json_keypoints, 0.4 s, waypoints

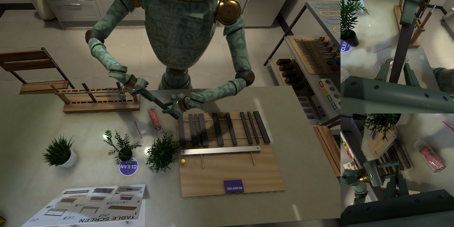R 465 2 274, -4 70 -71, 7 -71 -70, 9. L 453 77 201, 5 -73 -68, -100 -7 0, 37. Base. Camera 899 243 1013, -46 -14 -88, -34 94 2
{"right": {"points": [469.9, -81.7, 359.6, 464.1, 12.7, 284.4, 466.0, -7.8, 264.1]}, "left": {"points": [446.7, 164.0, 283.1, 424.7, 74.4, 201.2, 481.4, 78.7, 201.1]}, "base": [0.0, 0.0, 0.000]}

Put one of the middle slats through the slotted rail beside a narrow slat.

{"right": {"points": [470.7, -83.1, 359.9, 465.3, 8.3, 281.8, 466.6, -5.8, 267.7]}, "left": {"points": [446.4, 168.7, 286.6, 424.3, 79.3, 204.6, 481.0, 83.3, 204.6]}, "base": [0.1, -0.2, 0.000]}
